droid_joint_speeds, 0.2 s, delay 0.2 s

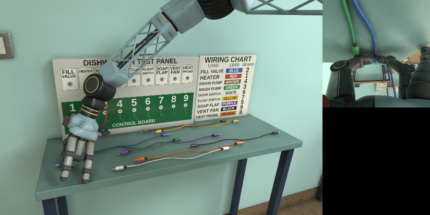R joints -2 83 37 68 -14 28 -152, 801 436 10, 0 50 -86, -99 14 8, 5, tips 0 -18 157, 30 119 161, 0 11 160, -30 111 167. Torso joints 703. Camera 118 626 450, 70 -62 -34, -66 -75 3

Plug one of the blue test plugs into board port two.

[0.03, -0.15, 0.02, 0.13, 0.00, 0.01, 0.06, 1.00, 0.000, 0.000, 0.000, 0.000, -0.027, 0.019, 0.000, 0.005, 0.002, 0.000, -0.036, 0.019, -0.001]
